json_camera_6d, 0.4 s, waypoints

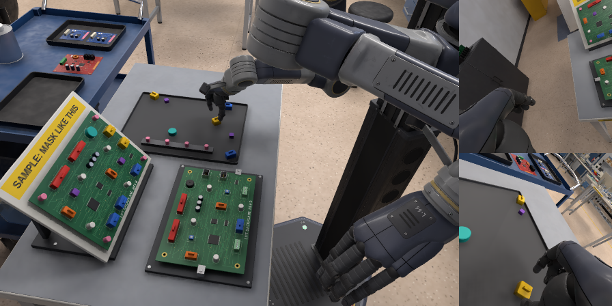R -45 -131 1127, -4 71 70, -53 -61 59, 26, tips 15 18 124, 16 76 125, 6 44 74, -10 40 66, -22 39 59. L 183 153 486, -3 71 70, 94 -21 26, 96, tips 15 12 123, 21 -106 124, 4 -106 125, -13 -107 122, -28 -104 102. Base. Camera 751, 4 -71 -70
{"right": {"position": [-0.045, -0.131, 1.127], "rotation": [-0.848, 0.348, -0.400, -0.529, -0.612, 0.588], "gripper": 0.026, "thumb": [0.015, 0.018, 0.124], "index": [0.016, 0.076, 0.125], "middle": [0.006, 0.044, 0.074], "ring": [-0.010, 0.040, 0.066], "little": [-0.022, 0.039, 0.059]}, "left": {"position": [0.183, 0.153, 0.486], "rotation": [-0.331, -0.672, 0.663, 0.943, -0.210, 0.258], "gripper": 0.096, "thumb": [0.015, 0.012, 0.123], "index": [0.021, -0.106, 0.124], "middle": [0.004, -0.106, 0.125], "ring": [-0.013, -0.107, 0.122], "little": [-0.028, -0.104, 0.102]}, "base": [0.000, 0.000, 0.000]}

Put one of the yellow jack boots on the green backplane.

{"right": {"position": [-0.045, -0.127, 1.130], "rotation": [-0.847, 0.348, -0.402, -0.530, -0.613, 0.586], "gripper": 0.024, "thumb": [0.015, 0.022, 0.124], "index": [0.015, 0.072, 0.125], "middle": [0.006, 0.044, 0.074], "ring": [-0.010, 0.040, 0.066], "little": [-0.021, 0.039, 0.059]}, "left": {"position": [0.183, 0.153, 0.486], "rotation": [-0.331, -0.672, 0.663, 0.943, -0.210, 0.258], "gripper": 0.096, "thumb": [0.015, 0.012, 0.123], "index": [0.021, -0.106, 0.124], "middle": [0.004, -0.106, 0.125], "ring": [-0.013, -0.107, 0.122], "little": [-0.028, -0.104, 0.102]}, "base": [0.000, 0.000, 0.000]}
